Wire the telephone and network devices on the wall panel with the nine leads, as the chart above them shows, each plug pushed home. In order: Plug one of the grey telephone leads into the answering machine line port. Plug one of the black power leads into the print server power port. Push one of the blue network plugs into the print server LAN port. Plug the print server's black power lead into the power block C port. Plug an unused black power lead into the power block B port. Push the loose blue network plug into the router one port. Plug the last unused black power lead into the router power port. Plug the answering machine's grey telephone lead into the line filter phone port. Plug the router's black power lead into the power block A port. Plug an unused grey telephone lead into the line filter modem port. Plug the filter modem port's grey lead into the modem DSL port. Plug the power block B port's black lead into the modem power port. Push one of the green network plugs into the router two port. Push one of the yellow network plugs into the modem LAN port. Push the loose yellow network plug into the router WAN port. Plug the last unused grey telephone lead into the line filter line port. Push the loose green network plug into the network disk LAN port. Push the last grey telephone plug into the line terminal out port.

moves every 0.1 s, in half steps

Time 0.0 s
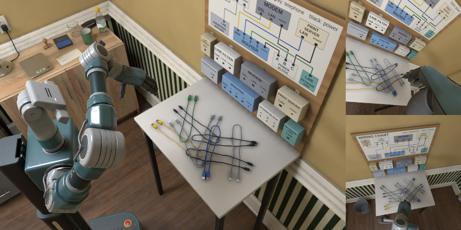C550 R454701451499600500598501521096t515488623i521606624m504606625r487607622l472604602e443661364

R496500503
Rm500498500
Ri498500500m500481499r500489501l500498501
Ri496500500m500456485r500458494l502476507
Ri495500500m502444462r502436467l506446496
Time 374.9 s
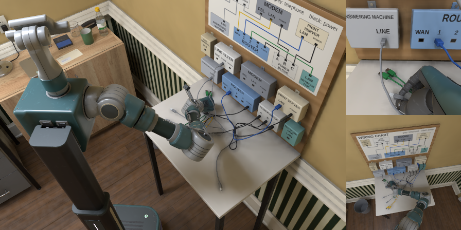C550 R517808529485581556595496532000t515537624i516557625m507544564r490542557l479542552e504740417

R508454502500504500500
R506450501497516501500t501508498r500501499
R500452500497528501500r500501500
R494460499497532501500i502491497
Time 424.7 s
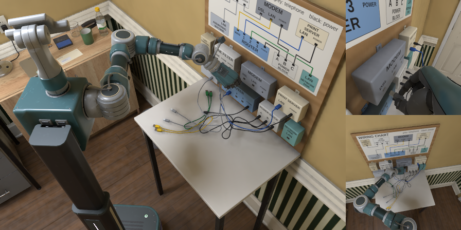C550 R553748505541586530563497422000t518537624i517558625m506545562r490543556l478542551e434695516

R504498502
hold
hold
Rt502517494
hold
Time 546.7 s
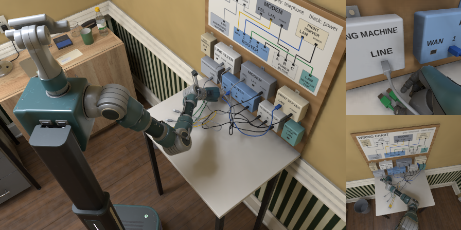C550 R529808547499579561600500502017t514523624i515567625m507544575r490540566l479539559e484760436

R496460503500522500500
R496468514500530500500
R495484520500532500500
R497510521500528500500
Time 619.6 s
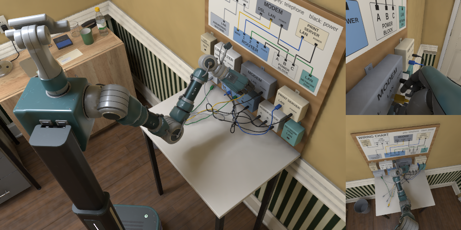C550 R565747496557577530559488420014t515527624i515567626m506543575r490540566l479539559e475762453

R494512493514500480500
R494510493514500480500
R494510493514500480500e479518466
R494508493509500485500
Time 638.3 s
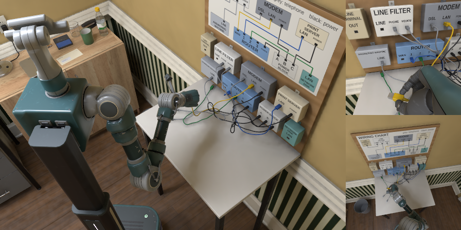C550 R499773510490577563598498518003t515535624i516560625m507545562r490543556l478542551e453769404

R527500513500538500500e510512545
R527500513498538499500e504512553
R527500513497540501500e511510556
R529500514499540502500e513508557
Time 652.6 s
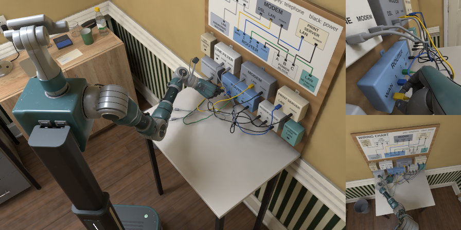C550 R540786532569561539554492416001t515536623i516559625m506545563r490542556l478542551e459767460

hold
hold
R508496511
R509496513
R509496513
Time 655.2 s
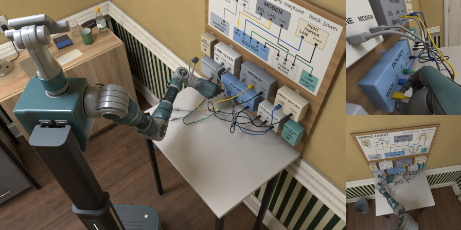C550 R540785532569561539555492417005t516534624i516564626m506545563r490542556l478542551e458767460

Rm500498505r500499504l500499503
Ri499502500m500499508r500497505l501498506
Ri499499500m500500505r500499506l500499504
R494488493t500499500
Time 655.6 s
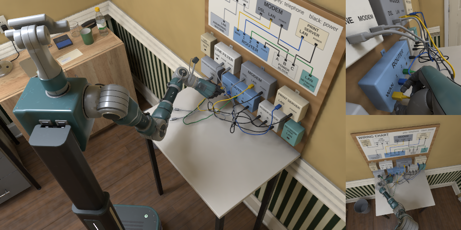C550 R540786532569561539555493417011t515529624i515567625m506543570r490540562l479540556e458767460

R490470489t500499501m500500502r500501503l500500502
R478452481m500500502r500500502e500504487
R464440474m500500502l500500502e496508480
R456444472493494501500m500500502
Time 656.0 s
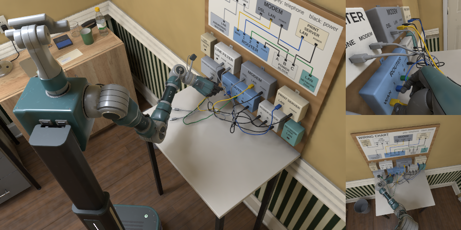C550 R537779530569561539555493417012t515528624i515566625m506543572r490541565l478540558e458768457

R450462479482486505500r500500501
R454480485475478506500t500506500i501496500m500501502l501499501
R461490488474474508500
R468492489475472506500i500496500
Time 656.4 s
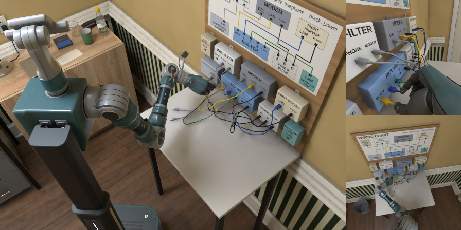C550 R526772526560570539566483427007t515532625i516563625m506543574r490540566l479539560e456771451

R468494492475472506500t500505500i500496500
R470496493477470507500t500505500i500496500
R472496493478470509500t499505500i500495500
R475496493479470508500t499505500i500495500e521498470
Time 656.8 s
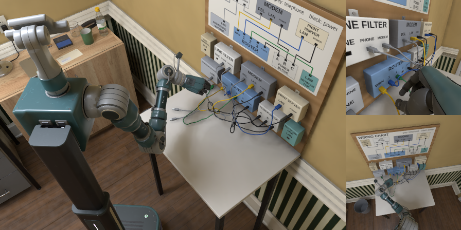C550 R520772524548579537581476446000t515537625i516559625m506544574r490540566l479539560e458771445

R476496495481468509500t500505500i501495500
R476498495481468509500t500505500i500495500
R476498495482466509500i500495500
R476498495485466508500t501506498i501495498
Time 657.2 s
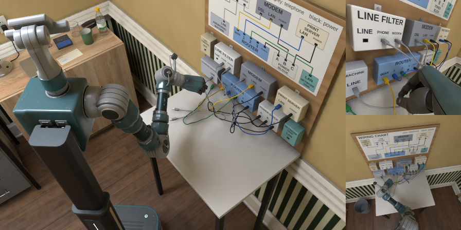C550 R515772523534587535592476470000t515542625i516554626m506544574r490540566l479539560e462771439

R478498496485466508500t502517493i503484493m500500497r500500498l500501498
R477500498487466509500t501510496i502491496r500500497l501500497
R478500501489464510500t501505499i501495499m500500497l501500497e527492475
R478500501489464508500t501504499i501496499m500500497r500500497l500500497e530490474
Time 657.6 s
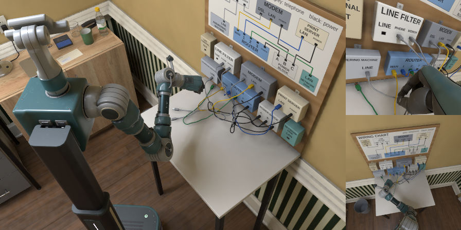C550 R510772523520592533598480496000t515543624i517553626m506544571r490540564l479539557e466770434

R479502503491464509500m500500497r500500497e528488478
R480506506493464510500m500500497
R481508507493464510500t500504498r500501498l500501499
R485512504495464511500
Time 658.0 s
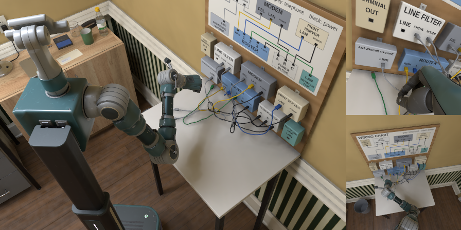C550 R505774524505595530596487523000t515542625i517554626m506544568r490540561l479540555e471768429

R486514502495464511500
R487516500497462512500
R487518500499462513500i500496499
R487520499501464512500
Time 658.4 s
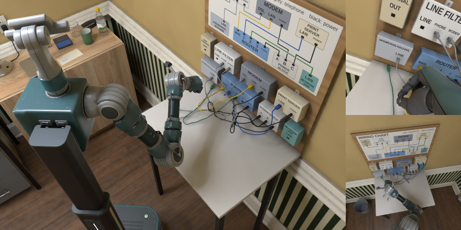C550 R503777525491596527589495545000t515542624i517553626m506544568r490541560l479540554e476765424

R487520499503464512500
R487520499503464512500
R487520499505464513500
R488524497505464513500
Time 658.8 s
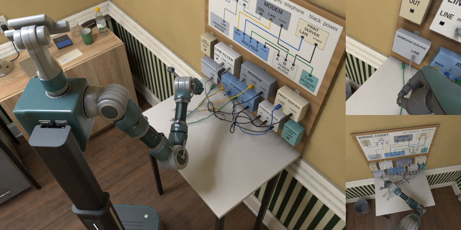C550 R499782525474594523572503569000t515542624i516553626m506544568r490541560l479540554e480762418

R488524497507464512500t501504498i501497498e527478475
R488526497509466513500
R488526497511466514500i501497499
R486530496511466514500
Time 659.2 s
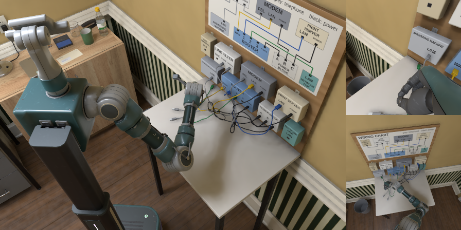C550 R497787524461590520554505584000t515542624i517554625m506544568r490541560l479540554e485758414

R485532495513466515500
R482538496513472515500t500503499
R478542494511478510500
R477546493508486506500
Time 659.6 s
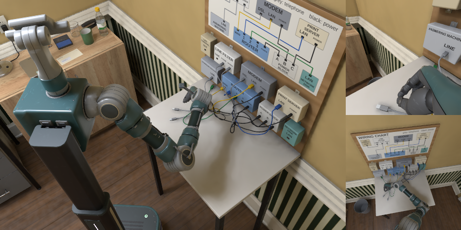C550 R494794524448584518534501594000t515542624i517554626m506544568r490541560l479540554e485758414

R477542493503492504500
R480530495
R490514498
hold
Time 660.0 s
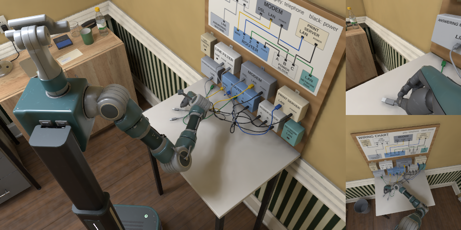C550 R490802523445582516529500596000t515542624i517553626m506544568r490541560l479540554e482759414

hold
hold
R496498498t500502499i500499499m500500501r500500501l500500501
Rt500495500i499505500m500500503r500500502l500500502
Rt500487500i498511500m500500505r500498503
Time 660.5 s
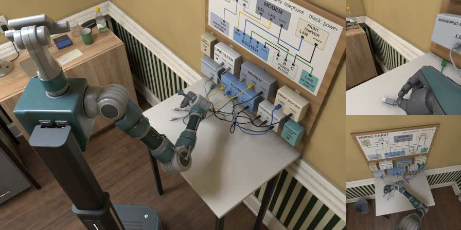C550 R490802523445582517529500596000t515540623i517556625m506544570r490541562l478540556e482759414

Rt500485500i498513500m500500505r500498503l500500502
Rt500489500r500499503l500500502
Rt500495500
Rt500499501
Rt500501501r500501501l501499502
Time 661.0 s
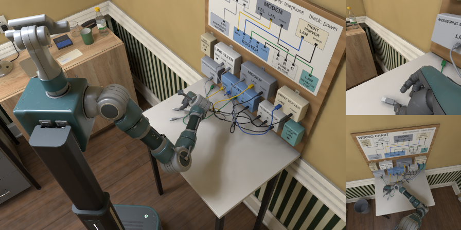C550 R490802523445582517529500596013t515527624i515567625m507544574r491540565l478540558e482760414

R490500502
R477504507
R469510510
R472520509500498500500
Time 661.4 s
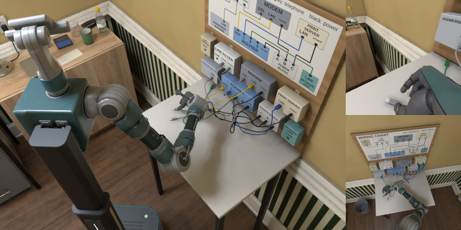C550 R486803524445582516529500596012t515528625i515567625m507544574r491540566l479539560e481761415

R482526505
R492526503
R496522498
R496516498
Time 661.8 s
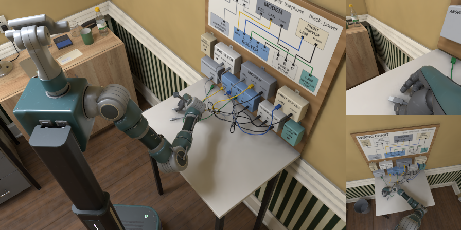C550 R484808525445582516528500596012t515528625i515567625m507544574r491540566l479539560e479762416

R497510496
R498508499
R498506499
hold
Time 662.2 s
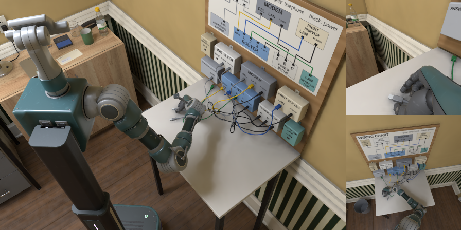C550 R484810525445582516529500596012t516528625i515567625m507544574r491540566l479539560e479762417

Rt499501500
Rt499505498i500497499
Rt500512497i501490498m500500497r499500497l500500498
R496502498504500500500t500518494i502484495
R497500496510500498500t501517495i503483495m500500497l501500497
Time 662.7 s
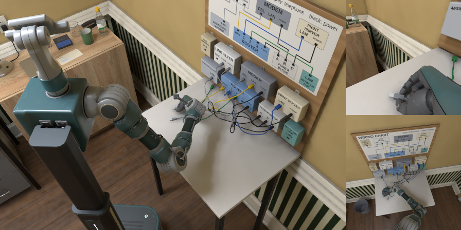C550 R484811525445582517528500596000t516537622i516560624m507544572r490540564l479539558e478763416

R497498496511500496500t500509497i501491497m500500497r500500497l501501497
Rt499500500i500499500m500500497
Rt499496502i499502501m500500497r500500497l500500498
Rt499495502i499503501m500500497r500501498l500500498
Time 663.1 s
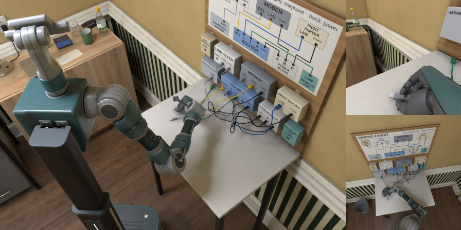C550 R484810525446582521528495596001t516536623i516562625m507544568r490540560l479540555e477763415

Rt500499500i501498499
Rt500505498i501493497m500500498r500501498l500501498
Rt500510497i502488497m500501498r500501498
R498502499t499506499i500494499m500501498r500501498l500501498
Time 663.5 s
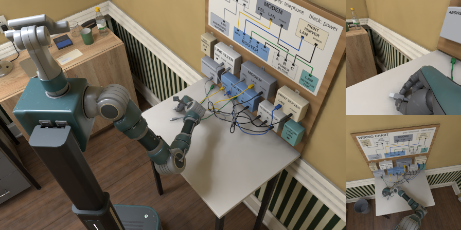C550 R484811525446582520528495596000t516536623i516559624m507544565r490541558l478541553e477763415

R498498499m500501498r500501498
R498490499t500506498i501494498m500500498
R498476499t500505498i501494498r500501499l500501499
R498462499t500506498
